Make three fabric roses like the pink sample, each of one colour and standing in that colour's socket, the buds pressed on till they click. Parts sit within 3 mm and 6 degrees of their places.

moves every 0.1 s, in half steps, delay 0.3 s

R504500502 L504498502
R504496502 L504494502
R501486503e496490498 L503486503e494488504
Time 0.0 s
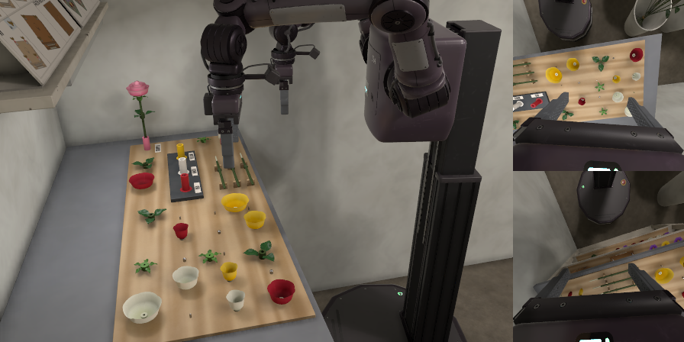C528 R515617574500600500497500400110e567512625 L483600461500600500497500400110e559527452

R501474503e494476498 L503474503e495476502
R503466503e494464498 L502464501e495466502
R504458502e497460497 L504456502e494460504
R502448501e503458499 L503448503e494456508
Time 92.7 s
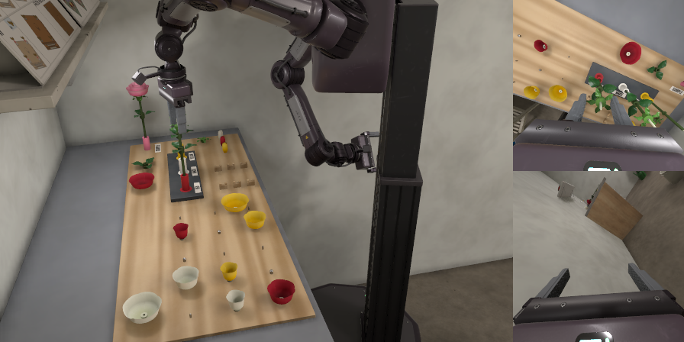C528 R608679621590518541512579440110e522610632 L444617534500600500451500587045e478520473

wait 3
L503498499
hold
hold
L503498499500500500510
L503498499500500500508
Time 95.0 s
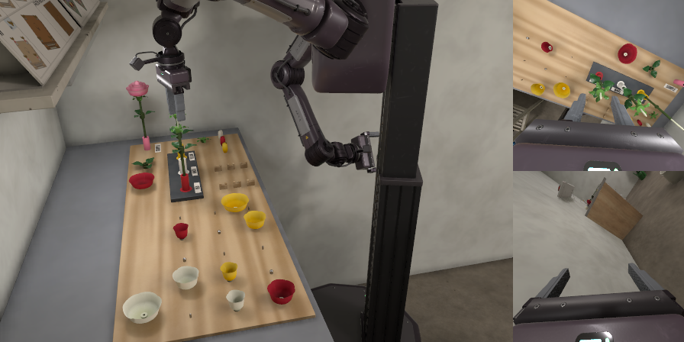C528 R608679621590518541512579440110e522610632 L444604534499600501451499587042e482513472

hold
hold
hold
hold
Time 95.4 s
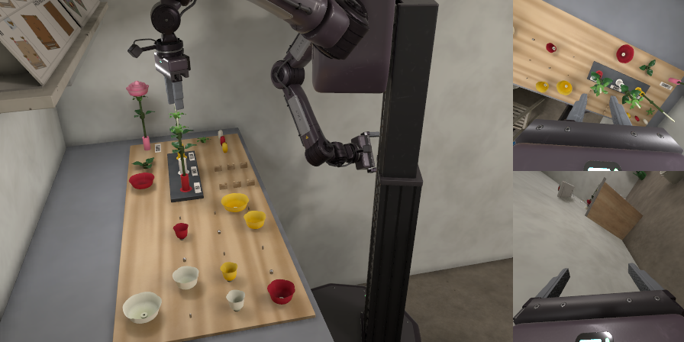C528 R607679621590518541512579440110e522610632 L444600534500600500451499587042e483512472

B500499496
B500497483
B501493465
B501490450
L503498508 B500489443
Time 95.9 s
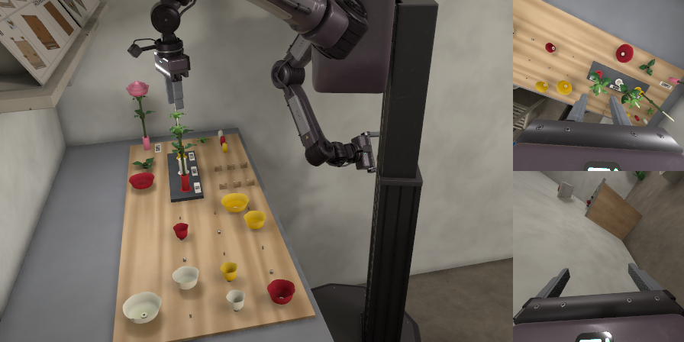C528 R610679620591518538510579440110e523610633 L443600538500600501454499589042e481512474

B500489443
B501490451
L503498493500500500500 B501493466
B500497485
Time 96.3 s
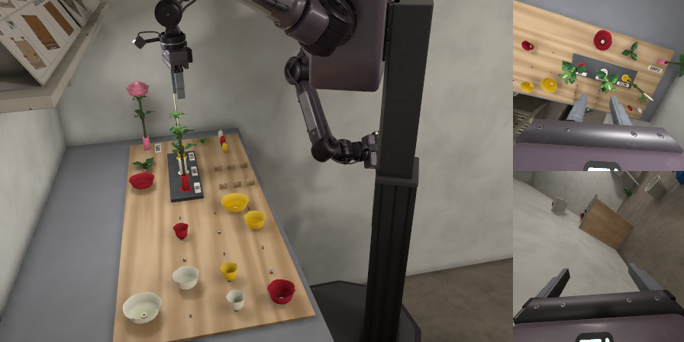C528 R622679618596518522499579439110e538610644 L444600566500600500469500595042e470512494

hold
hold
hold
hold
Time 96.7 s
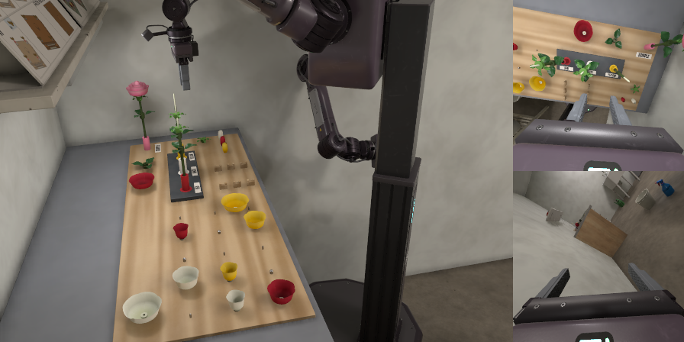C528 R625679617597518517497579439110e544610648 L445600572500600500474500596042e467512502

hold
hold
hold
hold
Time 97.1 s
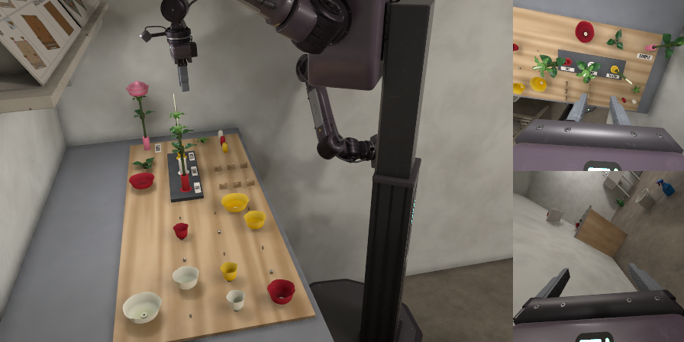C528 R624679617597518518497579439110e544610648 L444600571500600500473500596042e467512502

L490496502500492500500
L475494507500484500500
L454510515500478500500
L437530521500474500500
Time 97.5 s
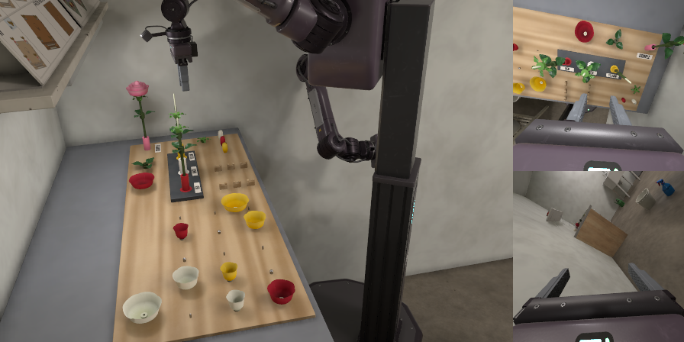C528 R624679616597518518497579439110e544610648 L442599572500600500469500595042e467512503

L430550522500470500500
L430562522499468502500
L436574518499466502500
L445580516501468503500
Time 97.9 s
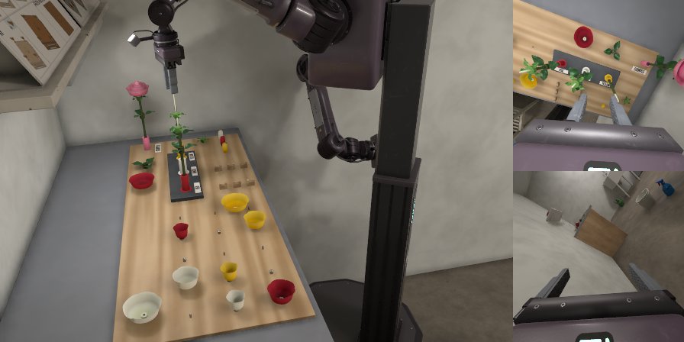C528 R624679617597518518497579439110e544610648 L428607576501600500450500587042e463517511

L453584515501468503500
L457586514502468501500e490560554
L463586510502470501500
L470582509501470503500
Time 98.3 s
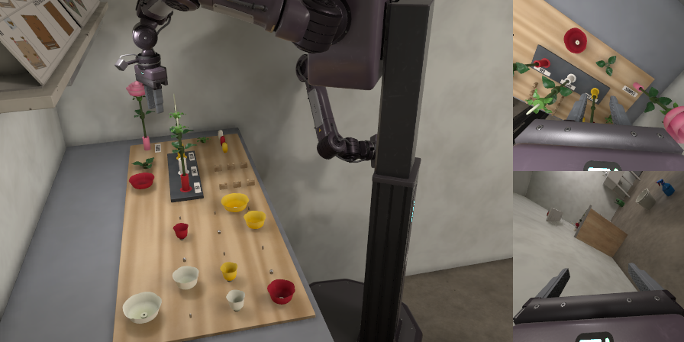C528 R624679616597518518497579439110e544610648 L417623579500600500433500574042e459529522

L481580505499472502500
L488576503499474502500
L493564501502478501500
L497546501502484501500
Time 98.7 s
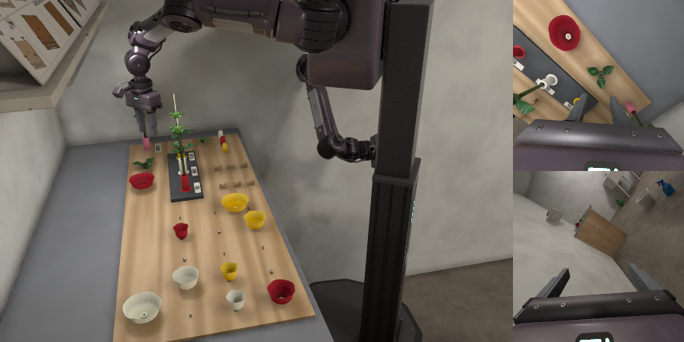C528 R624679617597518518497579439110e544610648 L410642581500600500418501557042e458543531

L503524499
L503506499499498502500
L503498499
hold
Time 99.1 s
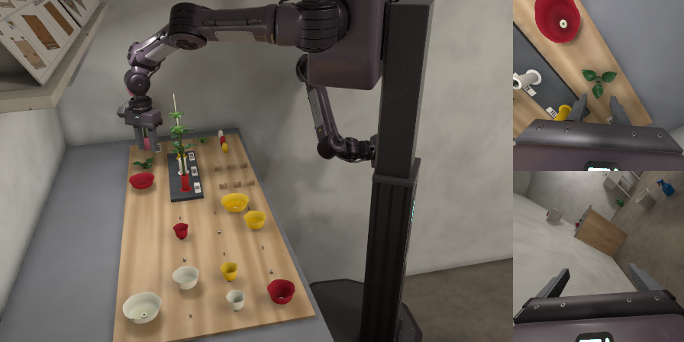C528 R624679617597518518497579439110e544610648 L409653582500600500411500546042e458551534

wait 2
L503498497
hold
L502498496
hold
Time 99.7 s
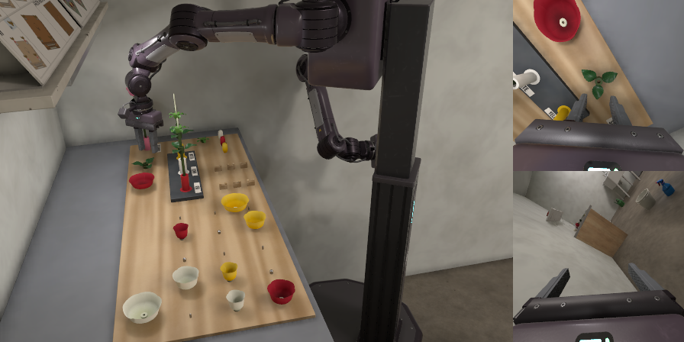C528 R624679617597518518497579439110e544610648 L409653582500600500411500546042e458551534

hold
hold
L504512500
L506526501
L507528499
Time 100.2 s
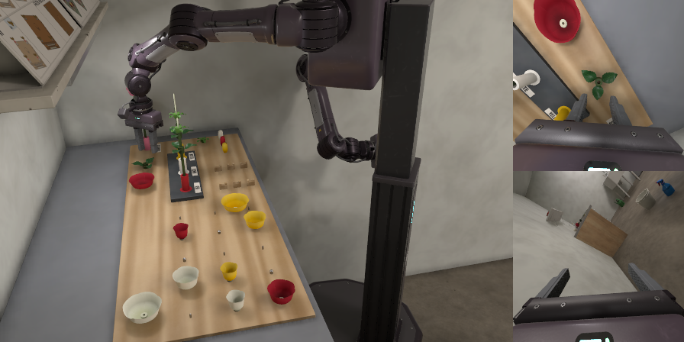C528 R624679617597518518497579439110e544610648 L408653582500600500411500546042e458551534

L504524500
L503524497
L503522497
L503512499
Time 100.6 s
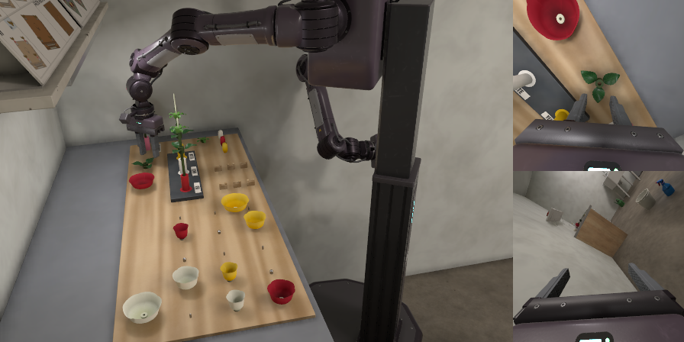C528 R624679617597518518497579439110e544610648 L409658582500600500411500546042e459555536

L503502499500502500500
hold
L503498497500500500478
hold
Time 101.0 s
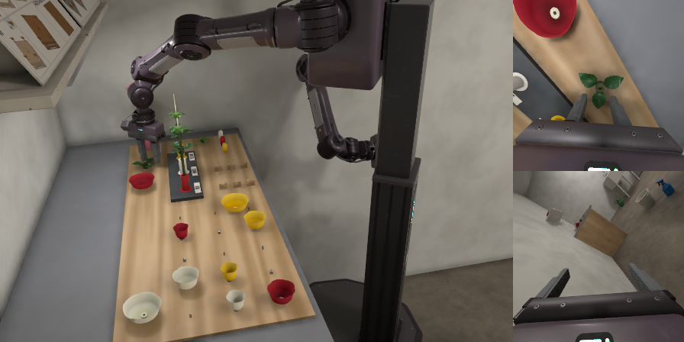C528 R624679617597518518497579439110e544610648 L409662582500600500412500547042e460558537

hold
hold
hold
hold
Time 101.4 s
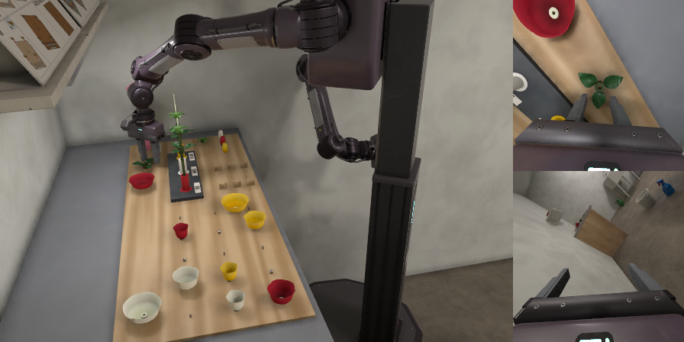C528 R624679617597518518497579439110e544610648 L409662582500600500412500547032e460558537

L503498499502500501493
L503498499502500501504
L503498497500500500500
hold
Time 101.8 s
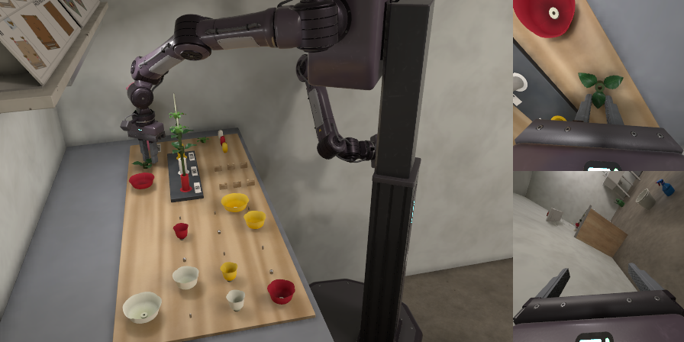C528 R624679617597518518497579439110e544610648 L409662582500600500412500547024e460558537

hold
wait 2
L504480500500502500500
L507458499500508500500
L513434499500518500500
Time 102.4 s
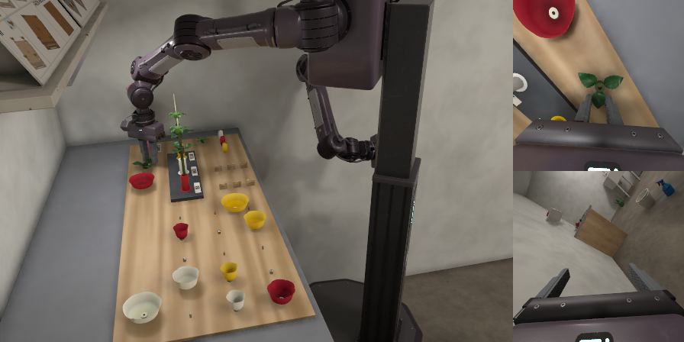C528 R624679617597518518497579439110e544610648 L409662582500600500412500547024e460558537

L522418500500524500500
L525408502500528500500
L528406501501532498500
L530404502501532498500
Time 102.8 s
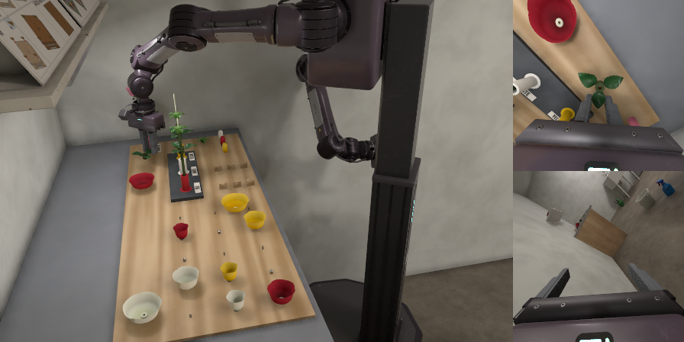C528 R624679617597518518497579439110e544610648 L412647582499600500420499559024e458547531

L530404502498530499500
L529404504498532499500
L533404505500532500500
L535406504500532500500
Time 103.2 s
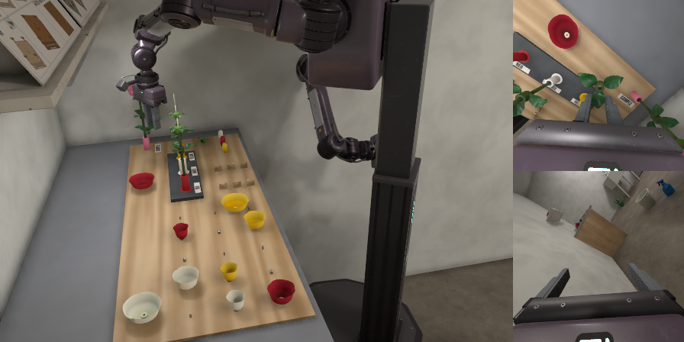C528 R624679616597518518497579439110e544610648 L417628583500600500434500575024e458533525

L540410504500532500500
L550420506500532500500e525440498
L556434506498530499500e527442498
L560454508498528499500e519462497
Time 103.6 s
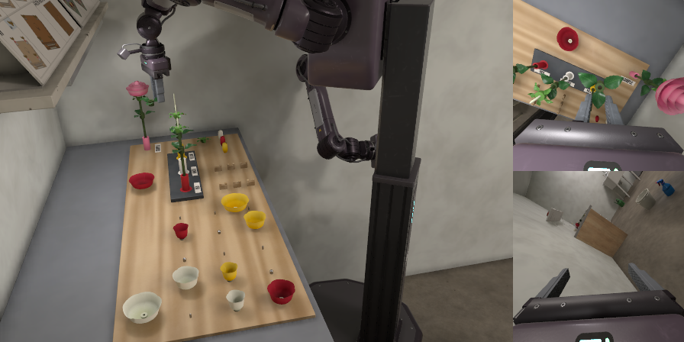C528 R624679616597518518497579439110e544610648 L426606585499600501457499590024e462521521

L560478508501524498500e509482493
L543500505501518498500
L523514503500512500500
L509512499500506500500
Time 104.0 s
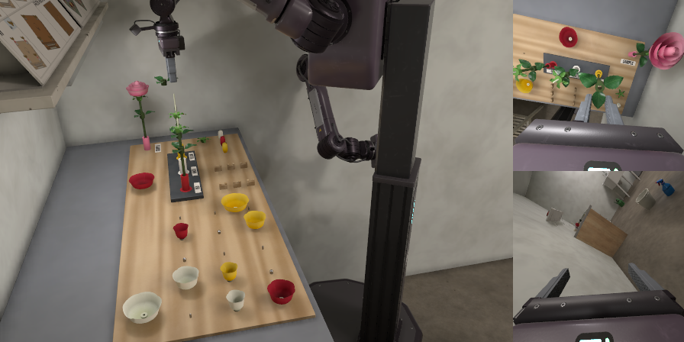C528 R625679617597518518497579439110e544610648 L438598587500600500476500597024e466511519

hold
hold
hold
L502512501
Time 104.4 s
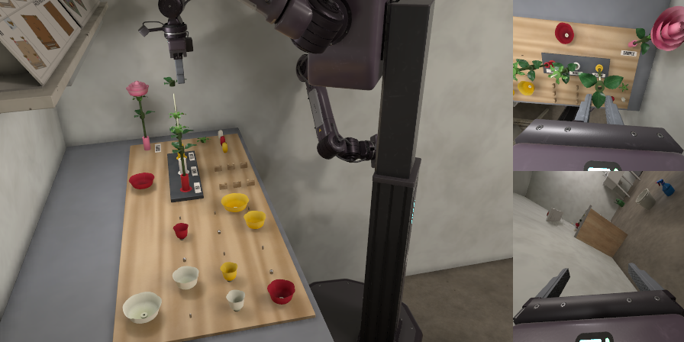C528 R624679617597518518497579439110e544610648 L439600587500600500480500598024e466512518

L502524501
L502526501
L501524498
L503524499
L503528499
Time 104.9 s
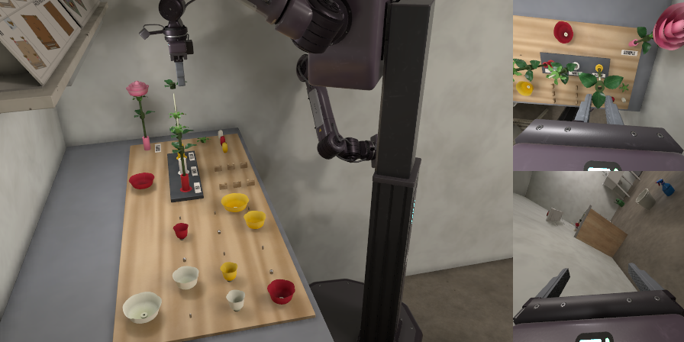C528 R624679617597518518497579439110e544610648 L439604587500600500480500598024e465514519

L503534499
L503538499
L503540499
L503542499
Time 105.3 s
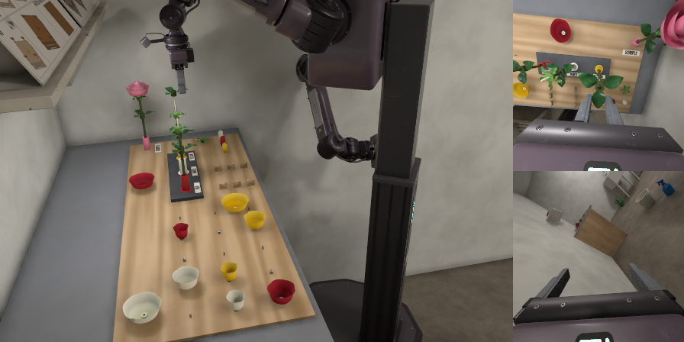C528 R624679617597518518497579439110e544610648 L439610587500600500480500598024e463517520

L501542498
L503542499
L503540499
L503538499e495516511
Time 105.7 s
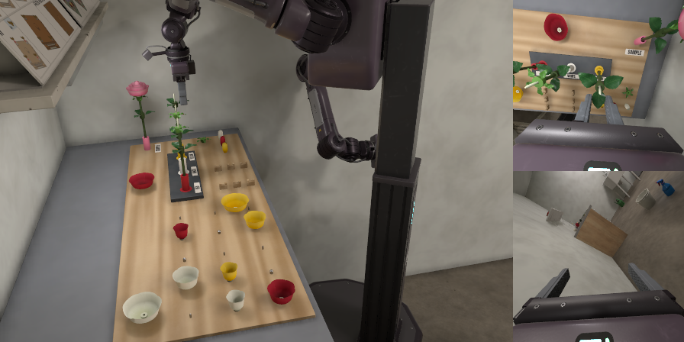C528 R624679617597518518497579439110e544610648 L439620587500600500480500598024e461522521

L503532499
L503522499
L503510499
L501502498
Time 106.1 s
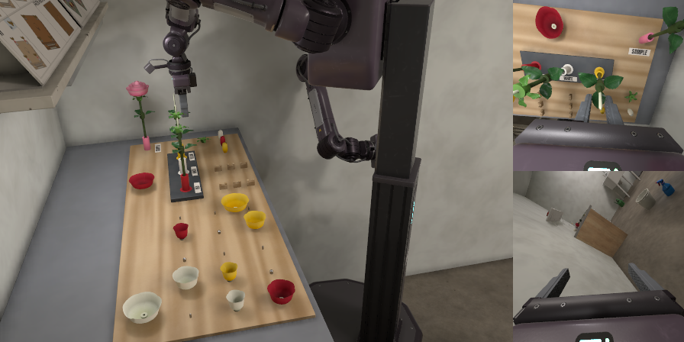C528 R624679617597518518497579439110e544610648 L439628587500600500480500598024e460526523

hold
hold
L503498499500500500511
hold
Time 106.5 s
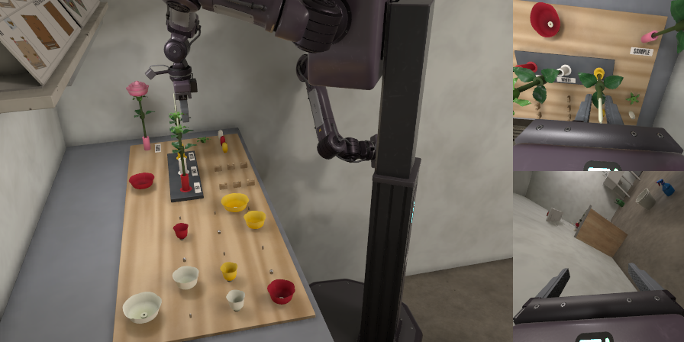C528 R624679617597518518497579439110e544610648 L439630587500600500480500598024e459527523

hold
hold
hold
hold
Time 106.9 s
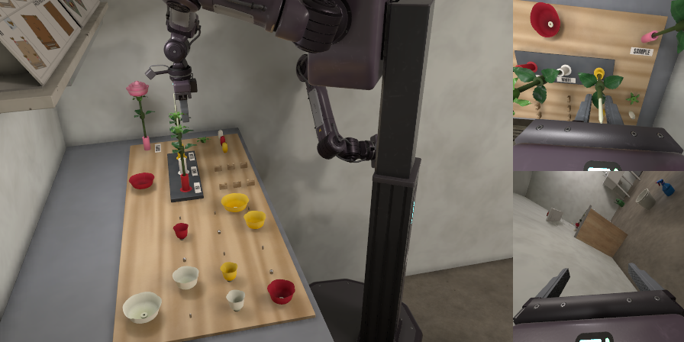C528 R624679617597518518497579439110e544610648 L439630587500600500480500598025e459527523

L503496499
L503486499
L501476498500500500525
L502470496
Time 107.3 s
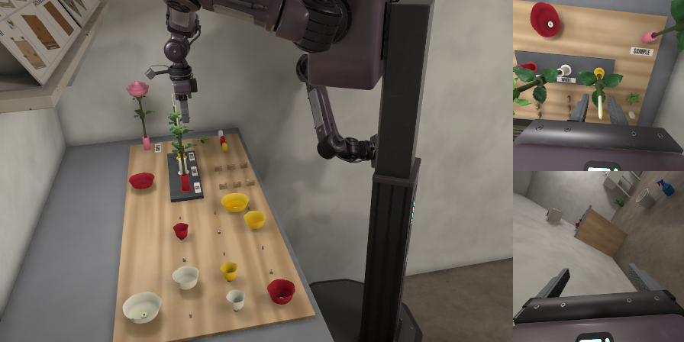C528 R624679617597518518497579439110e544610648 L440630587500600500480500598035e460527523

L504468502
L506472516500498500500
L510482533500496500500
L515500556500492500500
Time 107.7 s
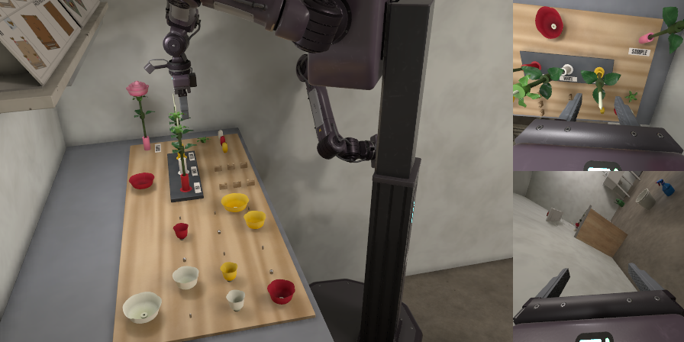C528 R624679616597518518497579439110e544610648 L440623588500600500480500598060e460524522

L519520573500492500500
L522540577500492500500
L520556571500490500500
L517568562500490500500
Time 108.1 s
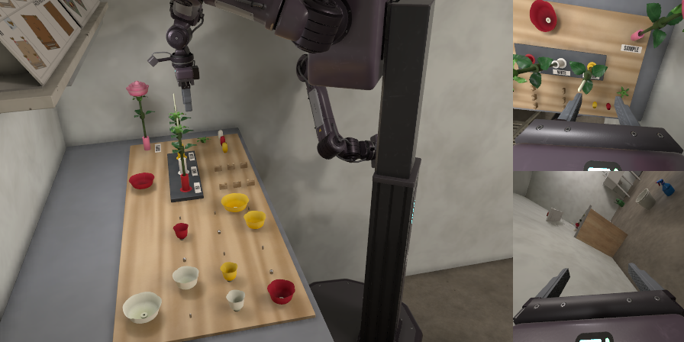C528 R624679616597518518497579439110e544610648 L442624599500600500475500597060e461526532

L514576554501492503500e520556570
L513576547501492503500e524556562
L511570540502492501500e525554554
L508556527502494501500e520548539
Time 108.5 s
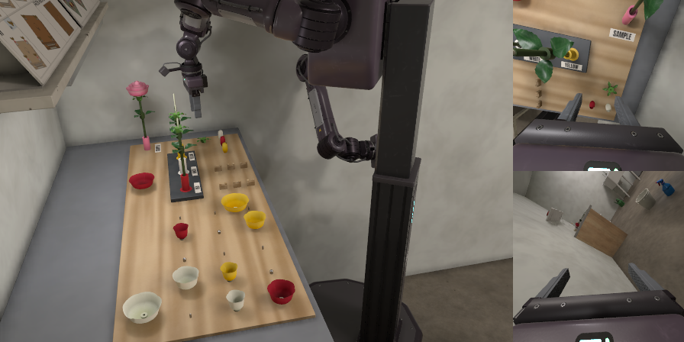C528 R624679617597518518497579439110e544610648 L445639614500600500469501595060e465537548

L505540515502496501500
L503522503
hold
hold
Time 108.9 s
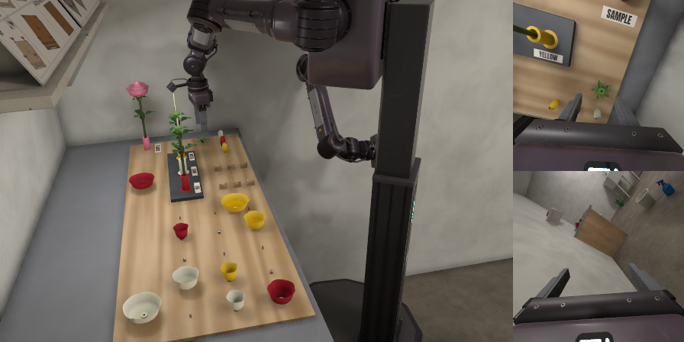C528 R624679617597518518497579439110e544610648 L447652621500600500464500593060e469547557

hold
L501516498
L501532498e505538509
L503536497500502500500
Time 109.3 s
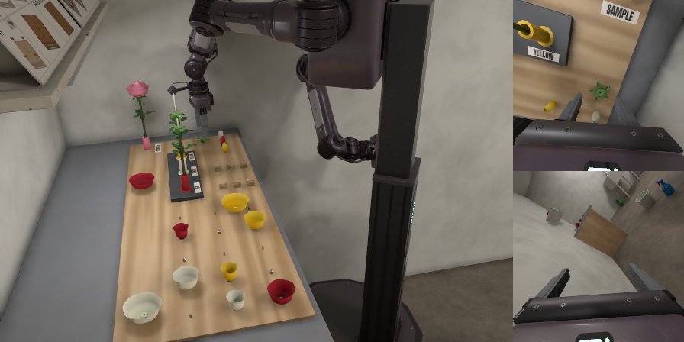C528 R624679617597518518497579439110e544610647 L447653621500600500464500593060e469548557

L502532496
L501528498
L502526496
L502514496
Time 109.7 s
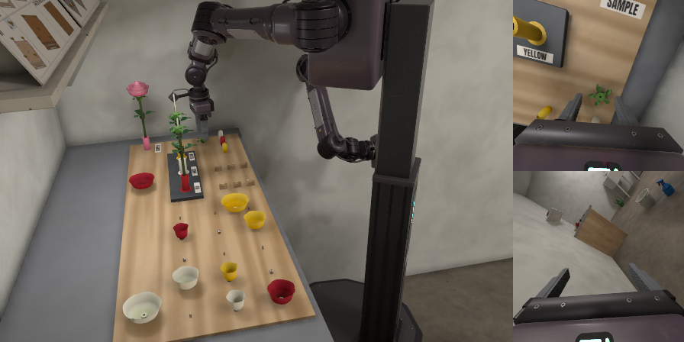C528 R624679617597518518497579439110e544610648 L447661621500600500465500594060e470555559

hold
hold
L502498496500500500480
hold
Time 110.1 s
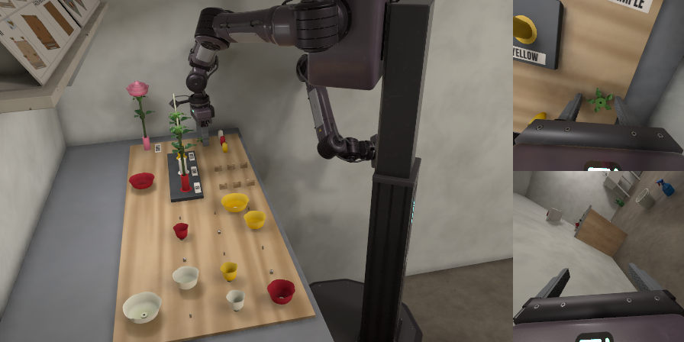C528 R624679617597518518497579439110e544610648 L447664621500600500465500594060e471557559

hold
L503498497
hold
L502498496500500500492
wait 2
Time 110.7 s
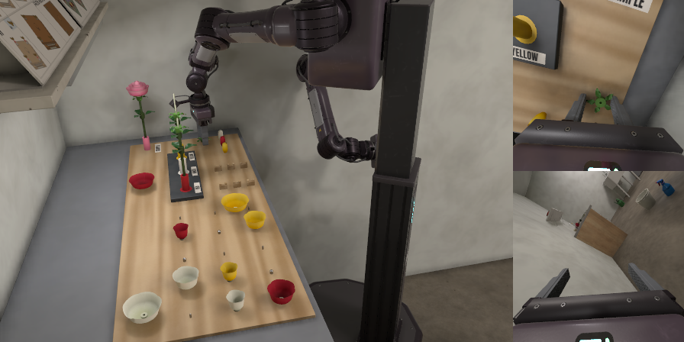C528 R624679617597518518497579439110e544610648 L447664621500600500465500594045e471557560

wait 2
L502482496
L499460491500498500500
L494438478500496500500
L491424466500496500500
L486412457500494500500
